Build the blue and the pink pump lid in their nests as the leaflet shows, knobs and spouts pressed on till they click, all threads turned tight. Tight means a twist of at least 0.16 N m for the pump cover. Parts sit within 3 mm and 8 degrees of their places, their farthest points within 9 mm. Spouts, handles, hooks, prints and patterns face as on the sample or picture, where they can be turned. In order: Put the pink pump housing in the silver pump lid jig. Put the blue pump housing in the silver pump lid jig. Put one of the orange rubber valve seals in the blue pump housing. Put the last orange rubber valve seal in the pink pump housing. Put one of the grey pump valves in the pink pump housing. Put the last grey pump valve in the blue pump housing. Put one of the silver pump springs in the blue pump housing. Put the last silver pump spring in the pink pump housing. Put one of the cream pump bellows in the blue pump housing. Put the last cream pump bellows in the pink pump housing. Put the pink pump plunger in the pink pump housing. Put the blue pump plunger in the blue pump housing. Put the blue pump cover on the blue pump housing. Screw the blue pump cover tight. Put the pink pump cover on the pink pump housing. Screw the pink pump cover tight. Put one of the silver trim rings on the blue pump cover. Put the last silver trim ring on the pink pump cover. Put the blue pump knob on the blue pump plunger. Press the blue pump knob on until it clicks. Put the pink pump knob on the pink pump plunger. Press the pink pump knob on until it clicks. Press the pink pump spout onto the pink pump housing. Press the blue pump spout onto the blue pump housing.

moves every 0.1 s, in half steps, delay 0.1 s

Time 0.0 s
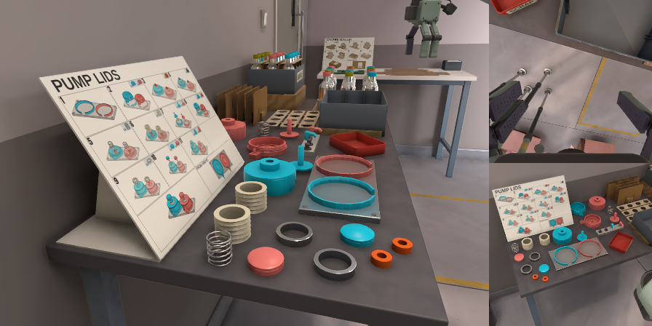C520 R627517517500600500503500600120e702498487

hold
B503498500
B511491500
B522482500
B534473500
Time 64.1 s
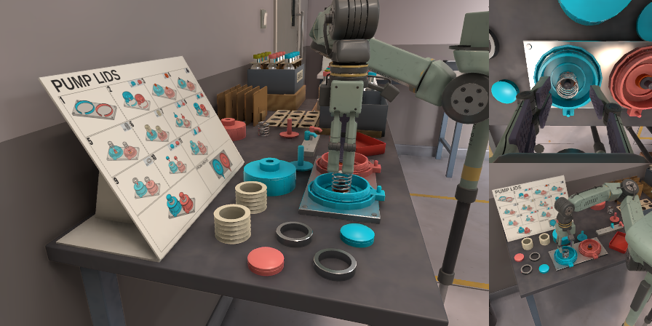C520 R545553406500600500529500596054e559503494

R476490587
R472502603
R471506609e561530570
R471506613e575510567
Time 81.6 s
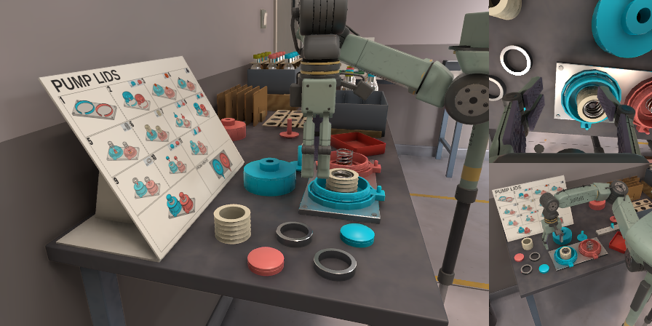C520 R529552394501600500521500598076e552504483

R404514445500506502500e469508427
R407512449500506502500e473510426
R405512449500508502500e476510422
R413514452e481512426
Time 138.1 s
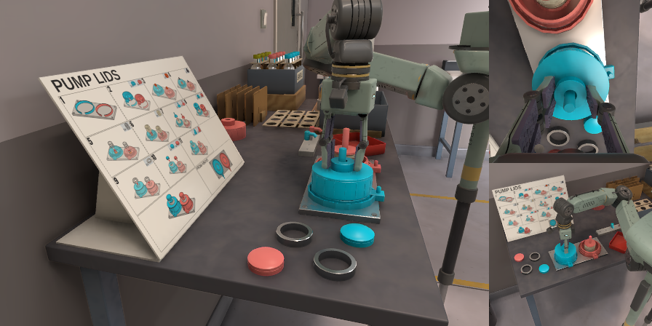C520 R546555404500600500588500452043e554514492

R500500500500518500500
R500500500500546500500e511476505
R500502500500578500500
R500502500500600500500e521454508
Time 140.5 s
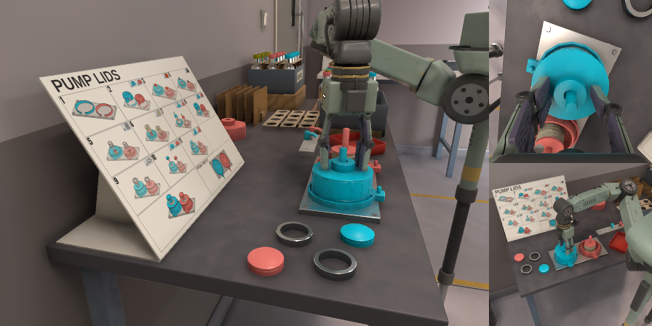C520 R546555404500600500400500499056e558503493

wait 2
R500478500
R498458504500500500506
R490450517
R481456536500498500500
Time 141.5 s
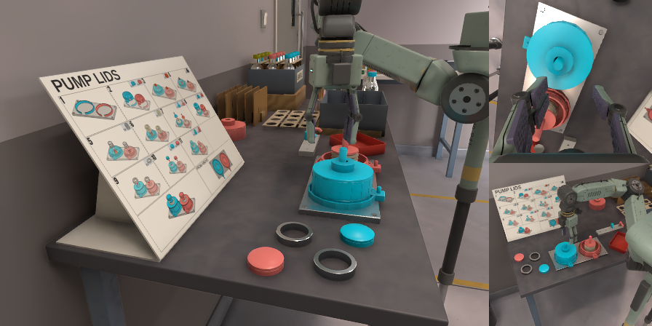C520 R540545415500600500400500496062e564503500

R449508597500492500500e553504553
R448506600502490500500e555496547
R448506602502490500500e544510540
R450508599500492500500e541506532
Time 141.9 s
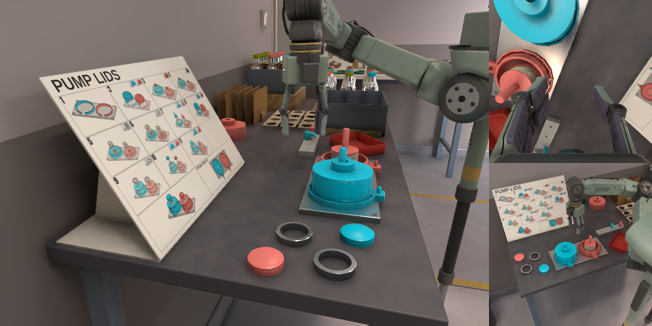C520 R530546435500600500400500490062e574506511

R449508597500492502500e543494528
R450506599502492502500e536496523
R449506597502492502500e522512518
R449508597500492500500e514520515
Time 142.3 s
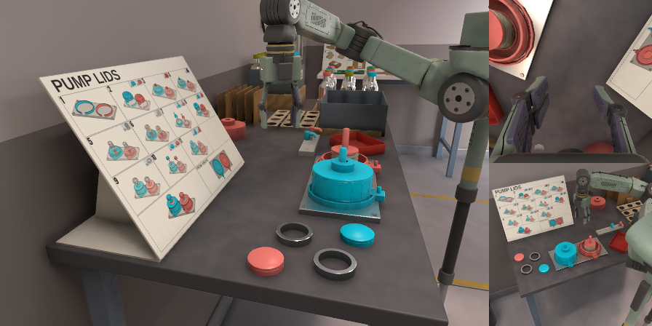C520 R519548456500600500401500484062e582507518

R449508597500492502500e511518513
R449508597502490502500e513498507
R449508595502490502500e508484499
R447506598502492502500e502490498
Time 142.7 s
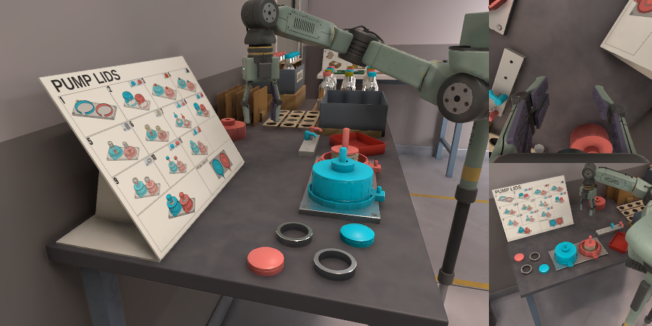C520 R509549476500600499402500478062e585510520

R449506597500492502500e490504497
R447508598500492500500e483512494
R448508600502492502500e473512489
R449508595502492502500e470512485
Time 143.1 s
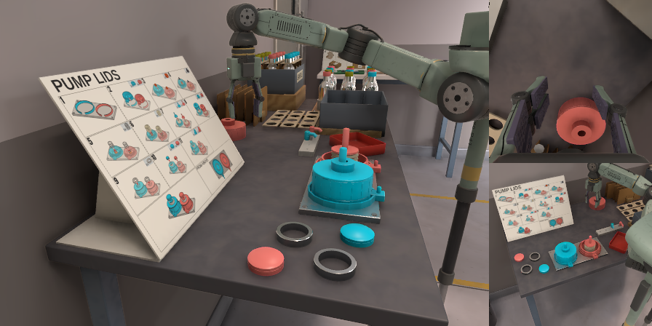C520 R498551497501600499404500472062e583510519

R452508587502492502500e466508481
R455510577502492502500e464508477
R467514555502494502500e472508483
R478516538
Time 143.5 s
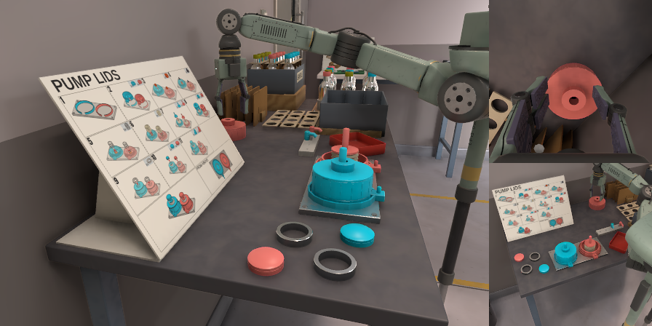C520 R489552515501600500406500467062e577512515

R488510517500498502500
R494504505
hold
hold
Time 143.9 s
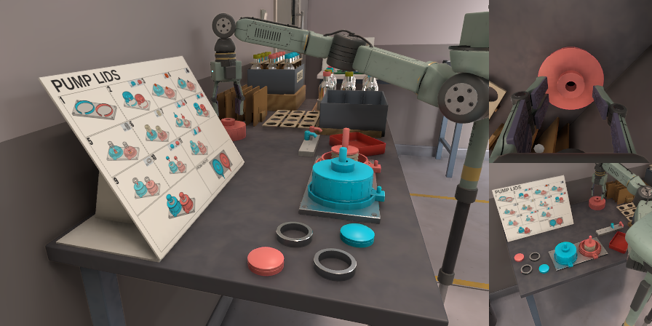C520 R486554521500600500406500465062e574513514

R498514498
R498528498
R500534498
R500528498
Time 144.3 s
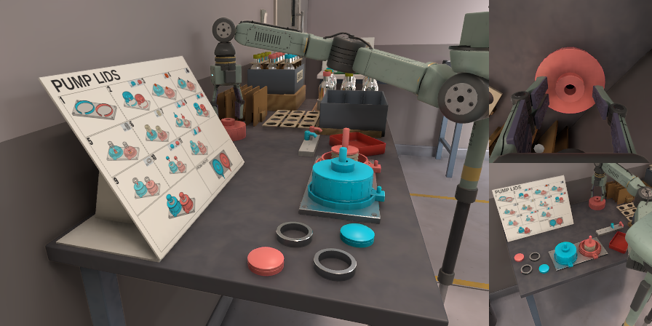C520 R486558521500600500406500465062e574515515

R500516500
hold
hold
R502500500500500500477
hold
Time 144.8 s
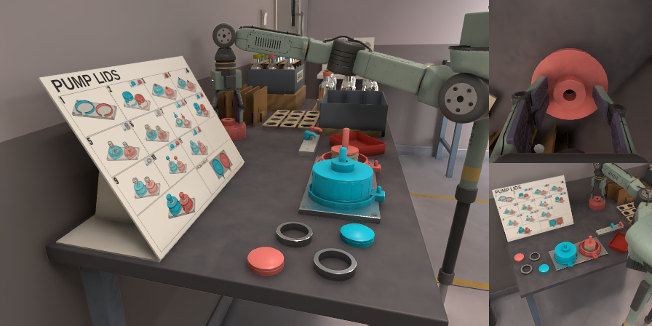C520 R486561520500600500406500465062e575517515

R500500500
hold
hold
hold
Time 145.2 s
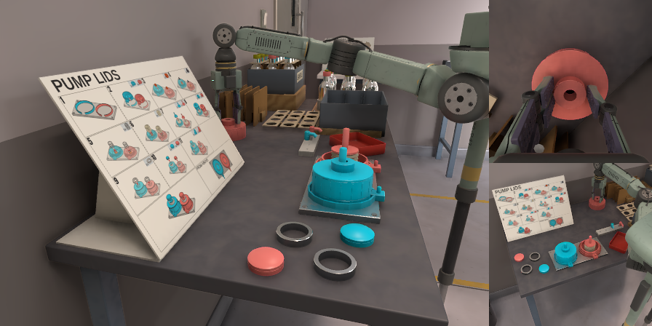C520 R486561520500600500406500465043e575517516

hold
hold
R500476498
R504454496500498500500
R511440487500492500500e503464494
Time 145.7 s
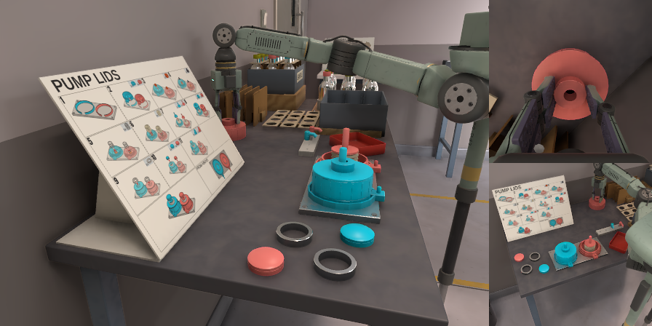C520 R486560520500600500406500465042e575516515

R520444478500484500500
R531458465500476498500
R540474456500468498500
R545482447500464500500
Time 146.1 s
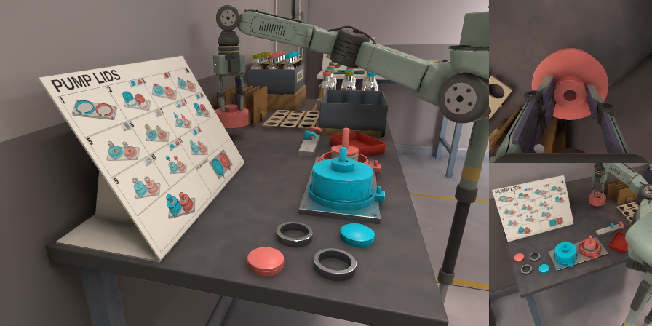C520 R490549516500600500411500455042e577510516

R549482445500462500500e540492522
R551482443498460498500e534490517
R550482441498458498500e529490513
R548482441498460498500e525494512
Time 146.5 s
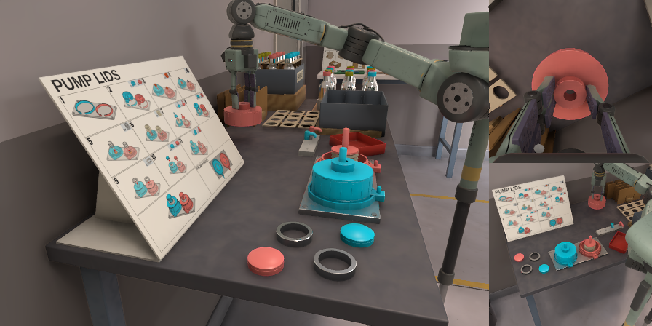C520 R499545505499600501426500433042e585509520

R548482441500460498500e525498512
R550482441500460498500e525486508
R551482443500460500500e530470503
R550480441498460500500e528470501
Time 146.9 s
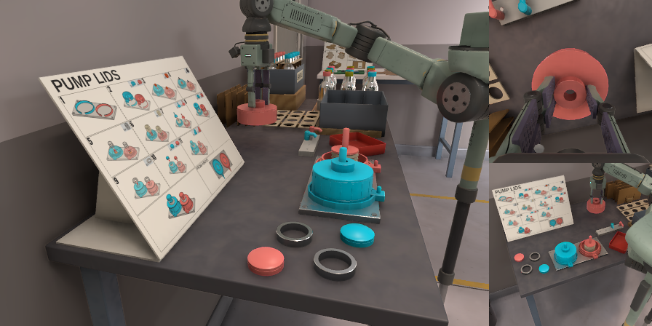C520 R510542493500600501448501415042e591507522

R550482441498460498500e520482502
R550482441498458498500
R549482443498460498500
R550482441500460498500
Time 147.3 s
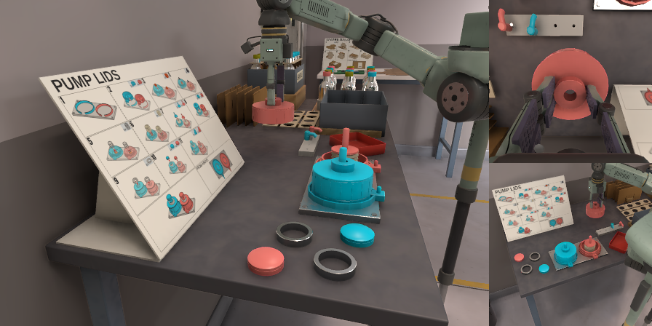C520 R520538481500600501475500403042e596503523

R550482439500460498500e502496500
R548482441500460500500e500494498
R550480441498458500500e498498498
R550482441498458498500e489500495
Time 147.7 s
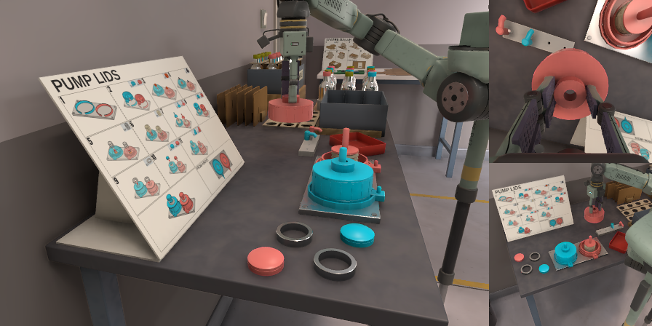C520 R530534468500600501503501400042e596502523

R549484443500460498500e487498493
R548484441500460498500e483496492
R549484443498462498500e483494490
R547488445498464498500
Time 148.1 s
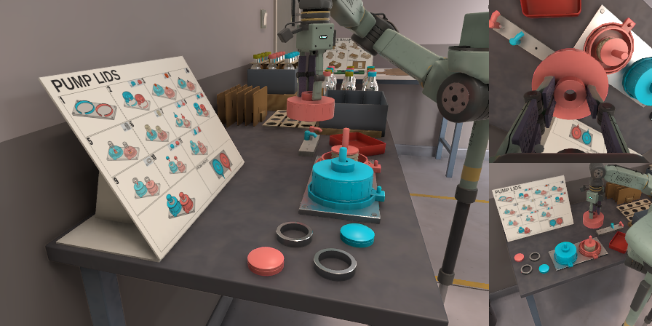C520 R541531456500600501532501405042e594501522

R545496447500464500500
R543500448500464500500
R541500450500466498500e473500487
R534502460498472498500e481498488
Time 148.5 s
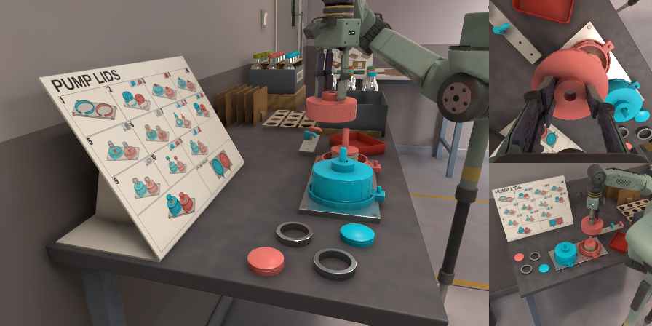C520 R550529445499600501556501417042e590501520

R525506469498480498500
R516524482498488500500
R509540489500492500500
R504548496e497522508
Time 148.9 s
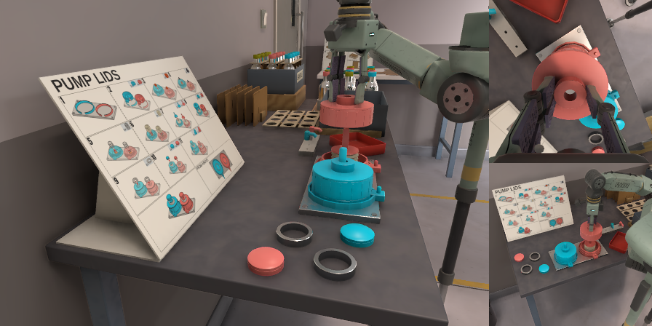C520 R556531439500600500568500426042e586502518

R502544498e501518508
R500528500e503512506
hold
hold
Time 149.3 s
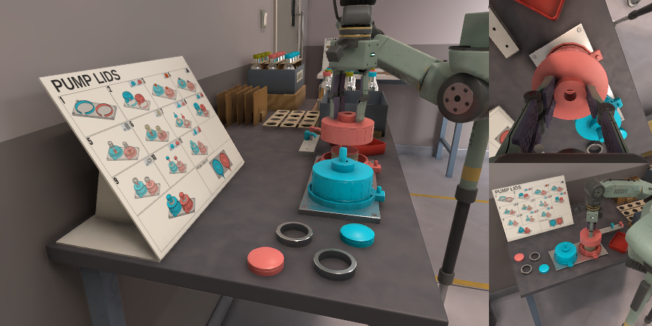C520 R557540438500600500569500428042e585506519

hold
R500512500
R500524500
R500526500
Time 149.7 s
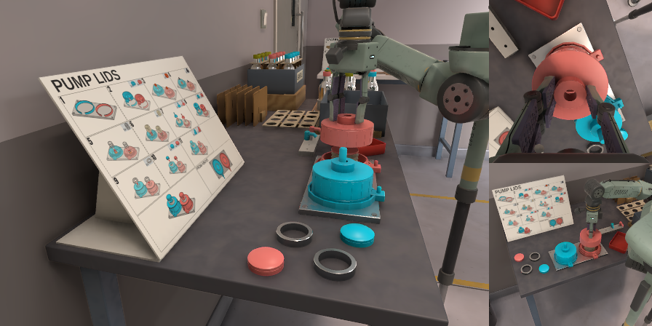C520 R557542438500600500569500428042e585506519

R500520500
R500518500
R500518500e505504506
R500518500
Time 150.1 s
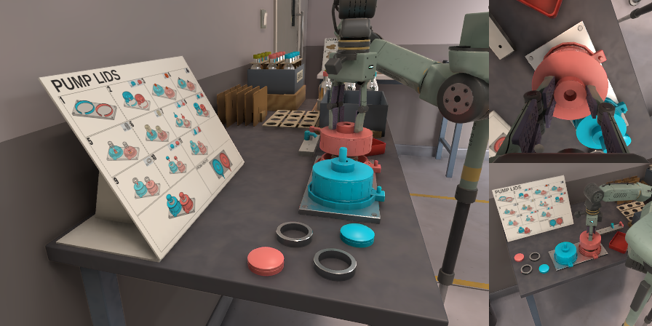C520 R557546438500600500569500428042e585509520

R500516502
R500516502
R500518500
R502518500
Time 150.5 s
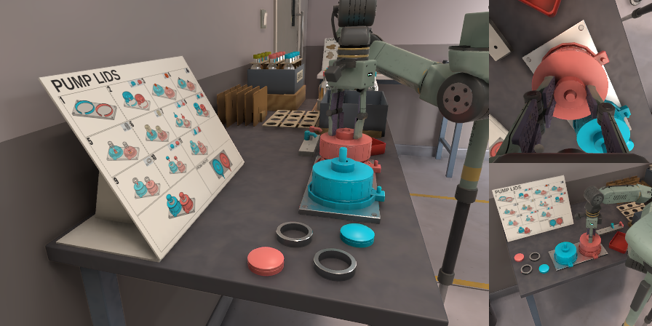C520 R557550438500600500569500428042e585511521

R502518500
R500510500
hold
hold
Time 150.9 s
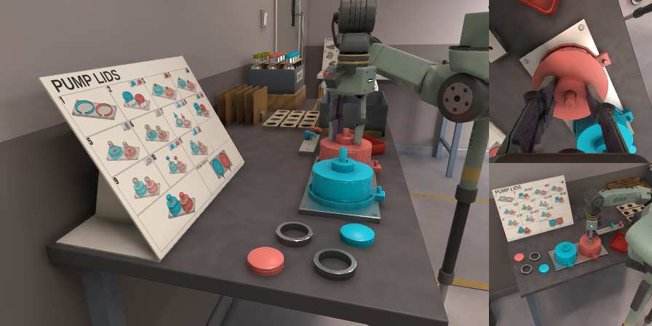C520 R557552438500600500569500428042e585513521

R498502500500526500500e512480501
R498502500500558500500
R500502500500588500500e532448499
R500502500500606500500e540436496
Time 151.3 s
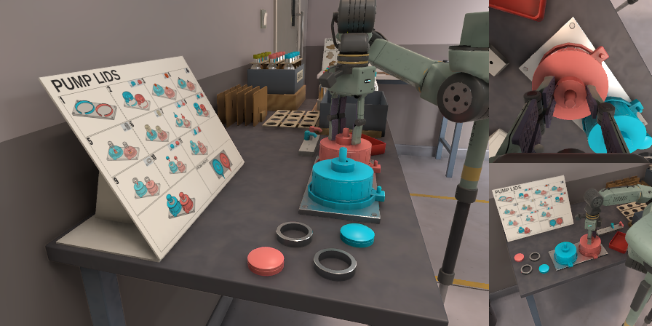C520 R557552438500600500548500412042e587509521

R500502500500616500500e532450495
R500502500500618500500e516474496
R500502500500616500500e504492498
R500502500500614500500e498504500
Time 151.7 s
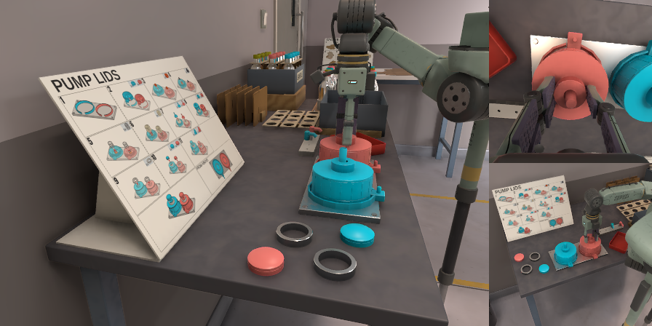C520 R557553438500600500470500405042e593500520

R500502500500618500500e496508502
R500502500500616500500e498502500
R500502500500618500500e502498500
R502502500500616500500e498504502
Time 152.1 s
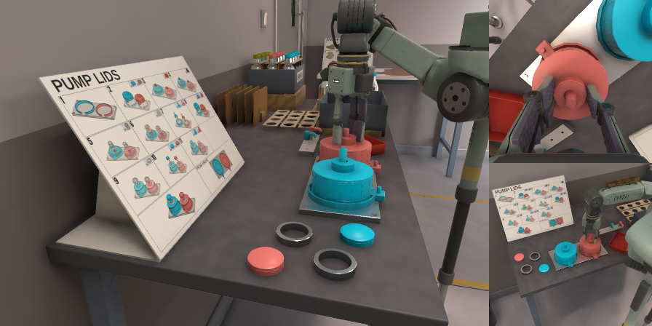C520 R557553438500600500409500458042e593500520

R502502500500616500500e496508502
R500502500500616500500e500502502
R500502500500614500500e502500502
R500502500500618500500e498504502
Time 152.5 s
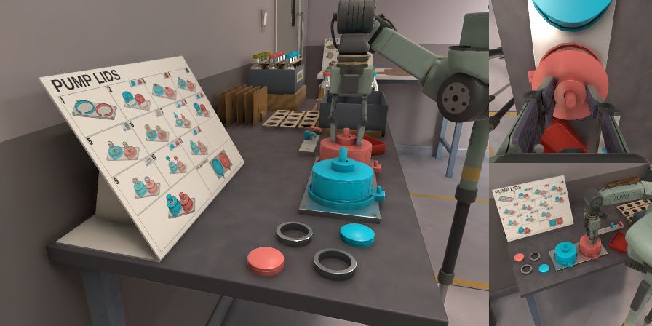C520 R557553438500600500408500539042e593500521

R502502500500616500500e496508502
R502502500500616500500e506494499
R502502500500616500500e506492499
R502502500500618500500e502498500
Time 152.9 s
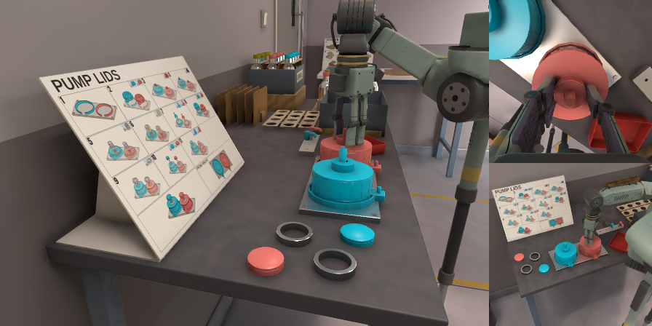C520 R557553438500600500467500594042e593500521

R500502500500616500500e500500500
R500502500500618500500e502498500
R500502498500616500500e498502500
R500502498500616500500e494506501
